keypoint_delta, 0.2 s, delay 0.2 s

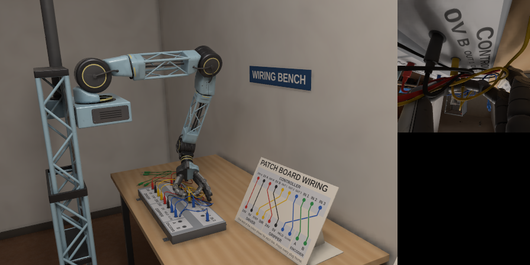R -79 694 1562, 5 66 -75, 100 3 9, 4, tips 0 -16 159, 30 95 176, 0 12 160, -30 94 176. Base. Camera 765, -1 24 97, 100 5 0

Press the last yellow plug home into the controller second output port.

R500505499504500501495500500t500500498i500520489m500499498r500520489 B500500500
